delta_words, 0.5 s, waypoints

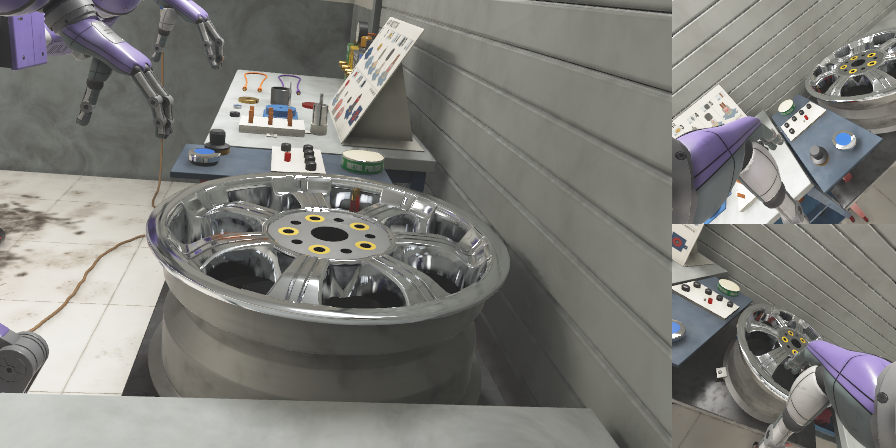R -278 212 839, 0 100 0, 100 0 -7, 96, tips 15 -12 123, 21 106 124, 4 106 125, -13 107 122. L -280 169 1217, 0 100 0, -100 0 7, 96, tips 15 12 123, 21 -106 124, 4 -106 125, -13 -107 122. Base. Camera 1197, 4 37 93, 99 -10 0

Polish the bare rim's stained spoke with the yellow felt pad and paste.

R right 0 tipaway 0 L near 1 tipaway 0 B564430558
